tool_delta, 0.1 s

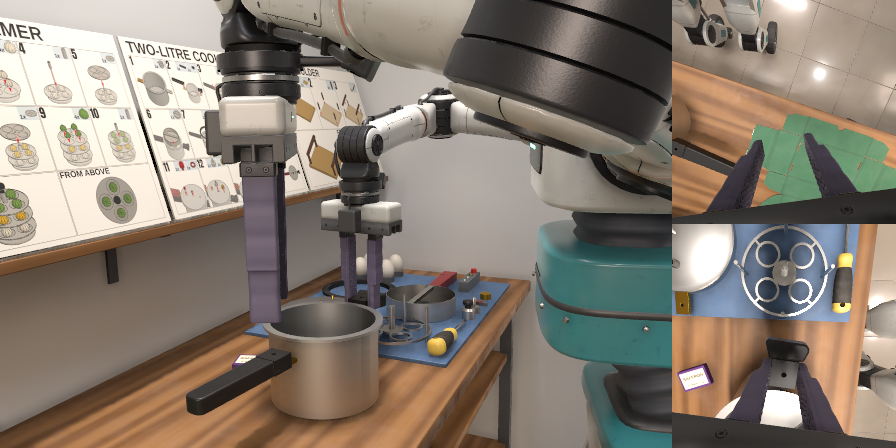R 37 288 954, 0 100 0, 84 0 -55, 33. L -61 143 491, 0 100 0, 0 0 -100, 55. Base. Camera 412, 0 16 99, 100 3 0

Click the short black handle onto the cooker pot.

R500500505500500500467 B500500500
